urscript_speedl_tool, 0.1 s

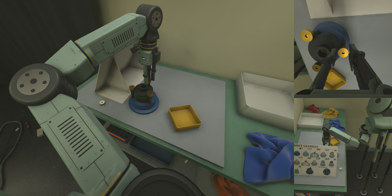R 7 328 461, 0 100 0, 50 0 87, 31. Base. Head 18 45. Camera 458, 0 71 71, 100 0 0

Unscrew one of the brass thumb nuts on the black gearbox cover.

speedl(in_tool([-0.001, -0.004, 0.001, -0.06, 0.04, 2.12]), a=5)
rq_move(190)
set_base([0.000, 0.000, 0.00])
set_head([0.00, 0.00])
